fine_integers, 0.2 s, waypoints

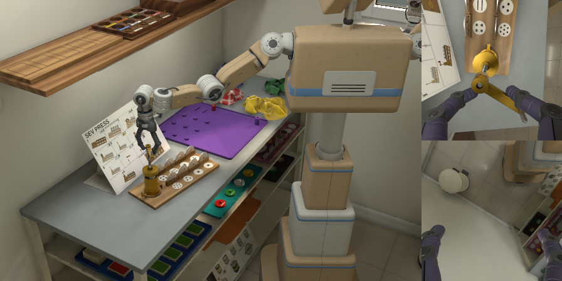R 360 -389 417, 0 0 -100, 0 100 0, 126, tips 0 -74 146, 0 74 147. L -165 765 249, 0 0 -100, -56 -83 0, 38, tips 0 28 146, 0 -27 146. Base. Camera -1754 487 1285, 85 2 -53, 2 -100 0
36038,-38856,41676,3,-31395,14,12610,0,-7441,14611,0,7365,14673,-16506,76458,24916,-30042,9102,-29,3837,0,2807,14586,0,-2690,14641,0,0,0

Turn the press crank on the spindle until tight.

35994,-38865,41664,0,-31407,3,12610,0,-7436,14613,0,7360,14675,-16531,77569,24959,-27034,15991,-34,3742,0,2686,14576,0,-2736,14626,-84,5,8
